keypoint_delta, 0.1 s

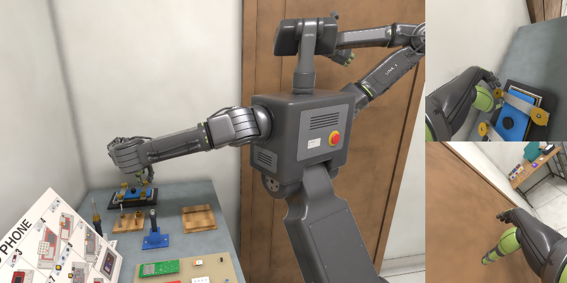R 515 -8 1128, 9 14 98, 97 20 -12, 96, tips 15 -12 123, 21 106 124, 4 106 125, -13 107 122, -28 104 102. L -315 518 1011, -1 100 0, -50 -1 -86, 28, tips 17 -26 124, 24 -68 125, 6 -70 125, -10 -41 57, -22 -40 52. Base. Camera 578, -1 32 95, 100 2 0

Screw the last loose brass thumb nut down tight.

R501500499499500501499500501 L501499500518500497484500500t500499500i500499500m500501500r500500500l501500500 B500500500
